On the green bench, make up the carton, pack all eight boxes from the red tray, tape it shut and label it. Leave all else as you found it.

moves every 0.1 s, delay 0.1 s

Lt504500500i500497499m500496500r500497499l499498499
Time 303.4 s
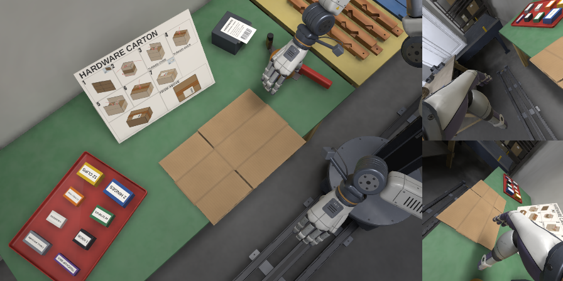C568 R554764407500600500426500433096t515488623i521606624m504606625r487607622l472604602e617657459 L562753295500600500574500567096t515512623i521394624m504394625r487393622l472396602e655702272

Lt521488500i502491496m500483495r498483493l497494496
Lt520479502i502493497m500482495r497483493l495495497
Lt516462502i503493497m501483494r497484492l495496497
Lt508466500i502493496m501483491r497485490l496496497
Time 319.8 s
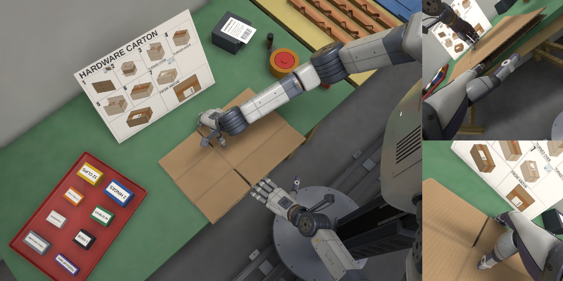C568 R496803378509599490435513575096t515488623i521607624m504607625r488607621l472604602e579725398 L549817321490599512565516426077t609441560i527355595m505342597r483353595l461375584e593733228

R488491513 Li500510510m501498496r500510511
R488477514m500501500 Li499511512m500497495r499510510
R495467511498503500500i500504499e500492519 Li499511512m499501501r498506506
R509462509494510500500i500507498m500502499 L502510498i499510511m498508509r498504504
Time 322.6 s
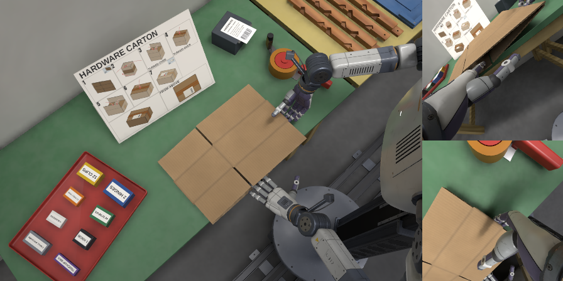C568 R553788389437555446542583536096t515488623i521607624m504607625r488607622l472604602e654725406 L549817321489599511566516426079t609441560i531352591m506342596r484353595l461375584e594734229

R485473488497499503500 Li497505507m494497496r497513513
R480468484496499504500i499497501 Lm497499498r499513513
R477464481496500505500 Li500506507m501501501r502512513
R476463479496500504500i499496501 Li500509510m504502503r506511512
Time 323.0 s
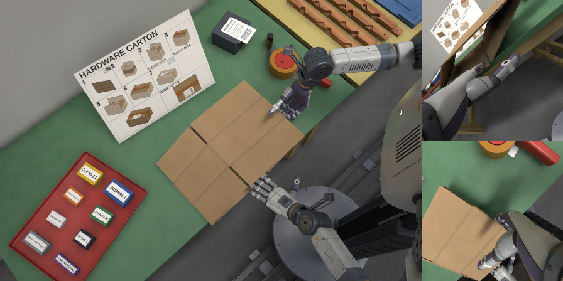C568 R547775384435551444538586534096t515488623i521608623m504606625r488607622l472604602e651726408 L549817321490599510565515426079t609441560i526353593m500341594r478353595l461375584e593734229

R474464477497500503500 Li501511512m508501502r509511512
R471468475i500497501 Li501513513m511500499r512512512
R468474473e461513493 Lm512499498r513512512
R465479471500499499500i500501499 Li498513513m508498497r512513512
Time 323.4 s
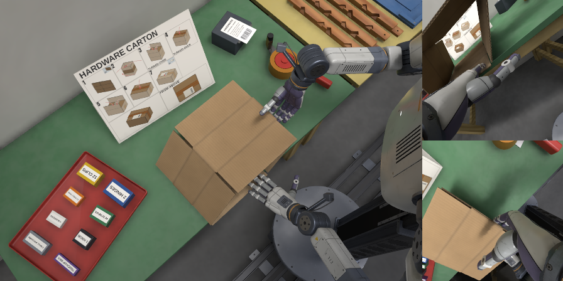C568 R537761375433548443536588532096t515488623i521603625m504606625r488607622l472604602e642731405 L548817321489599511566515426077t609441560i529356596m508342597r483355597l461375584e593734229

R464484470502500497500i500502499 Li495512512m500496494
R463490469504500495500 L505511497i493512512m493500501r508512511
R463495469506500493500i501504499 Li490511511m492502504r507512511
R462500468508500491500 Li489511510m494505507r505511510
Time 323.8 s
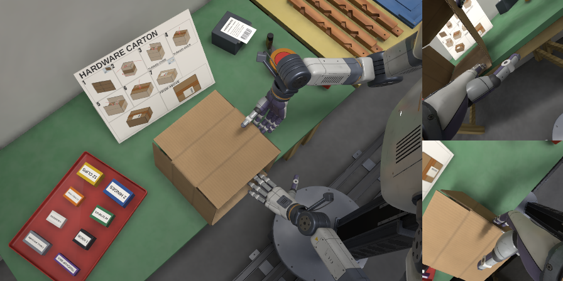C568 R523755363436554445541584535096t515488623i520602625m504606625r488607622l472604602e620736399 L548816321489599512566516426077t609441560i529357597m509340594r484356598l461375584e593734229

R462505468511500488500i501504498 Li488509508r505510510
R463511469512500486500 Li489507506m498500500r505510509
R464515470513500485500i501502499e438484470 Li492507506m499496494r507508508
R464519470514500484500m500499501e440478468 Li497506505m499495493r508508508
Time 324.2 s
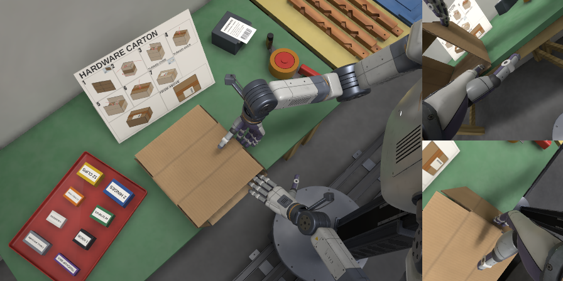C568 R508759350448572455555569547096t515488623i521604625m504607625r488607622l472604602e594735387 L549816322489599512565516426076t609441560i522357597m504343598r481356598l461375584e593734229

R467522472514500484500e442472471 Li501506506m499495493r509508508
R472523476512500486500i501504498e449469478 Li505506507m500497495r510508509
R479520483509500490500e460472484 Li507508508m501503504r511509510
R489511493504500495500e479484491 Li507508509m501507510
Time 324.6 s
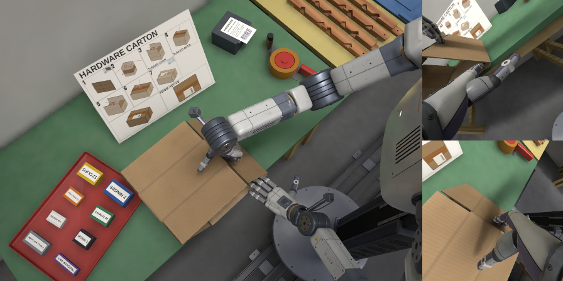C568 R496768339465589470567546558096t515488623i521604625m504607626r488607622l472604602e569724376 L548817321490599511565515426079t609441560i526355595m503339591r484353596l461375584e593734229

R497504499i500505498e494495498 Li506509510r506510511
R500501502i500503499 Li503508509m500506508r502505506
R500501502500500500500i500502500 Li499509510m500508509r497501501
R499501501 Li497509509m499508509r494496495
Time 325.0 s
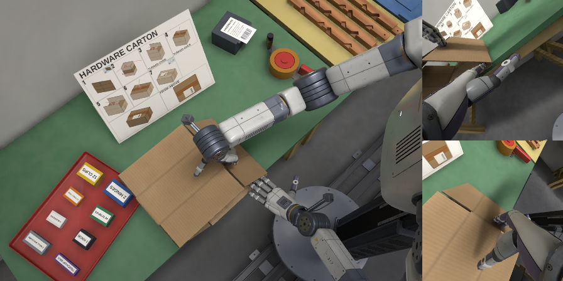C568 R495770338468590472568543559096t515488623i521606624m504607626r488607622l472604602e564719374 L548817321489599511566516427077t609441560i530356596m504343598r486354597l461375584e593734229

L505511498i496507507m500508509r492496494
Li496505505m502511512r492496493
Rm500499499 Lm505514515r495496493
R499501501 Li499507507m507514514r502500500
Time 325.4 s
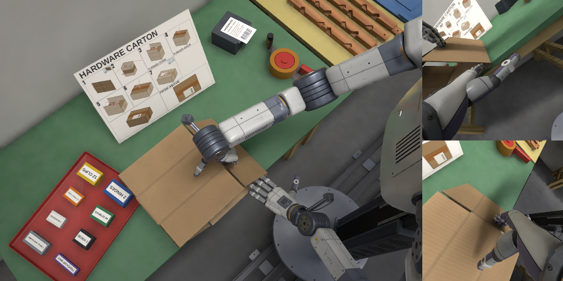C568 R495770338468591472568542559096t515488623i522606624m504606626r488607622l472604602e564719374 L549817321490599512566515426077t609441560i525355595m501343597r477351592l461375584e593734229

Li501508508m510514514r505500501
R498502501 Li503509509m512514514r505501502
Li504509510m513513513r503501501
Rm500500501 Li503509510m513512513r501502502
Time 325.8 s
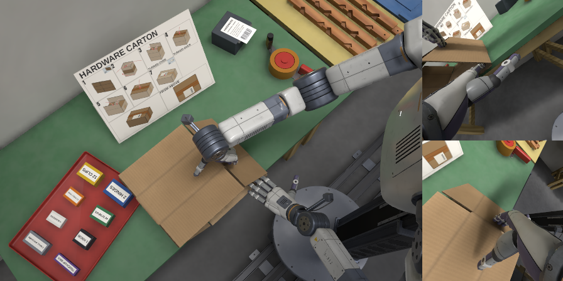C568 R494770338468591472568542559096t515488623i522606624m504606625r488607622l472604602e564719374 L548817321490599512566516426076t609441560i527356596m504344598r481352594l461375584e593734229

Li502508509m512512512r501503503
Li499509510m509512513r501503503
Li496509509m507514514r501504505
Li494507507m504514514r501505507
Li493503503m501514514r501506508
